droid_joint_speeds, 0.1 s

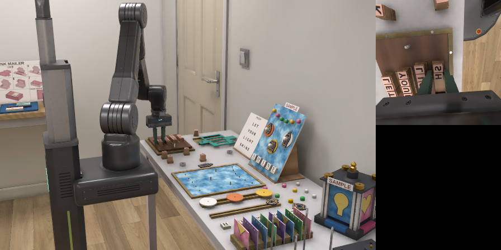R joints -61 40 112 0 28 -29, 294 288 38, 0 0 -100, -100 0 0, 24. Torso joints 462. Base. Camera -216 -1478 653, 33 90 -28, 94 -35 -1

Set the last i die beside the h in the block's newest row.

[0.00, -0.06, 0.00, 0.00, 0.06, 0.00, 0.69, 0.000, 0.000, 0.000, 0.00]
